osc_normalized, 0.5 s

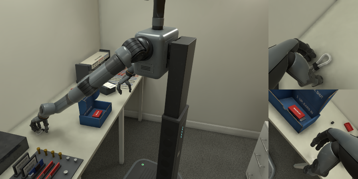R 340 -142 133, -20 -6 -98, 86 47 -21, 57, tips 17 10 124, 27 83 125, 6 83 125, -16 83 121. L 651 409 16, 0 0 -100, -100 -5 0, 53, tips 17 -11 124, 27 -81 125, 6 -81 125, -16 -80 121. Base. Camera -387 1095 865, 42 -79 -45, -88 -47 2

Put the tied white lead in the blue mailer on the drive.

[0.000, 0.000, 0.000, 0.000, 0.000, 0.000, -0.19, 0.000, 0.000, 0.000, 0.000, 0.000, 0.000, 0.000, 0.000, 0.000, 0.000, 0.000, 0.000, -0.002, 0.004, 0.006, 0.000, 0.000, 0.000, 0.22, -0.001, -0.024, 0.000, 0.002, 0.048, 0.001, 0.000, 0.054, 0.000, 0.005, 0.054, 0.000, 0.000, 0.000, 0.000]
